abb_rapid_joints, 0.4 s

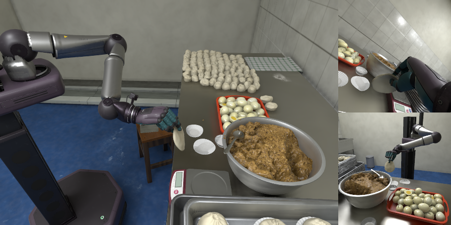R joints 9 100 -67 110 -164 70 -106, 365 -502 958, 43 -56 -71, 43 -56 71, 0, tips 15 38 124, 16 57 125, 7 44 68, -10 41 61, -21 41 55. Torso joints 778. Camera 12 -913 1424, 50 63 -59, 77 -63 -3
MoveAbsJ [9.0,100.4,-66.9,109.9,-163.9,69.9,-105.7], vmax, fine, tool0;
g_MoveTo 0.0;
Set_thumb [15.2,37.5,123.6];
Set_index [16.0,57.1,124.9];
Set_middle [6.5,43.7,68.1];
Set_ring [-9.7,41.1,60.6];
Set_little [-21.0,40.6,54.7];
Set_torso [778.2];

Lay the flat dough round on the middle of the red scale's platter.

MoveAbsJ [10.9,99.7,-67.8,107.6,-164.1,65.1,-105.7], vmax, fine, tool0;
Set_thumb [15.4,39.7,123.0];
Set_index [16.0,54.9,124.1];
Set_middle [6.5,43.7,67.9];
Set_ring [-9.8,41.1,60.1];
Set_little [-20.6,40.6,54.8];
